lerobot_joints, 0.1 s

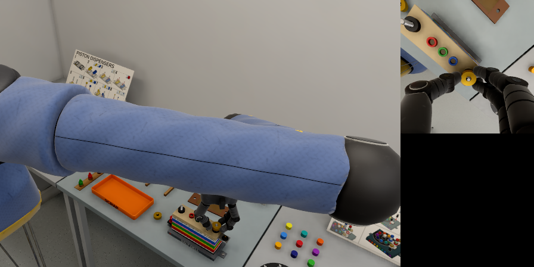R joints 97 72 -124 124 -66 -14 -171, 521 -461 125, 1 -1 -100, 64 -77 2, 19, tips 0 -22 176, 15 20 177, -15 21 177. Torso joints 903. Base. Camera -131 -750 948, 72 41 -56, 54 -84 7
{"j1.pos": 97.3, "j2.pos": 71.8, "j3.pos": -124.1, "j4.pos": 124.0, "j5.pos": -65.7, "j6.pos": -14.2, "j7.pos": -171.4, "grip.pos": 13, "thumb_x.pos": 0.0, "thumb_y.pos": -21.5, "thumb_z.pos": 176.0, "index_x.pos": 15.2, "index_y.pos": 20.1, "index_z.pos": 176.9, "middle_x.pos": -15.2, "middle_y.pos": 20.5, "middle_z.pos": 177.4, "t1.pos": 902.7, "forward.pos": 0.0, "left.pos": 0.0, "turn_left.pos": 0.0}

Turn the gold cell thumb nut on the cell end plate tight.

{"j1.pos": 97.2, "j2.pos": 71.7, "j3.pos": -124.0, "j4.pos": 123.8, "j5.pos": -65.8, "j6.pos": -14.1, "j7.pos": -164.6, "grip.pos": 2, "thumb_x.pos": 0.0, "thumb_y.pos": -2.5, "thumb_z.pos": 168.0, "index_x.pos": 15.2, "index_y.pos": 8.1, "index_z.pos": 173.4, "middle_x.pos": -15.2, "middle_y.pos": 6.6, "middle_z.pos": 172.9, "t1.pos": 903.9, "forward.pos": 0.1, "left.pos": 0.0, "turn_left.pos": 0.0}
